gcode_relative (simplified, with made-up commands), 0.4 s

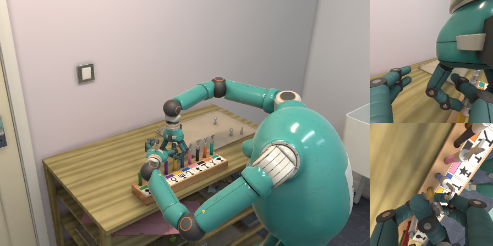R 477 -33 108, -6 0 -100, -100 -2 6, 6, tips 0 -11 128, 12 12 131, -12 12 130. L 537 -46 157, 18 -98 -4, -98 -18 -4, 78, tips 0 47 145, 12 -48 147, -12 -48 147. Base. Camera -15 1279 977, 29 -85 -45, -94 -34 3

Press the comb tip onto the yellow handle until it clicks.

T1 G91 G1 X-0.4 Y2.4 Z1.4 A0.0 B0.0 C0.0 S0.0
T2 G91 G1 X-1.0 Y-1.9 Z20.7 A0.0 B0.0 C0.0 S81.0
T2 M100 (thumb) 0.0 1.0 0.2
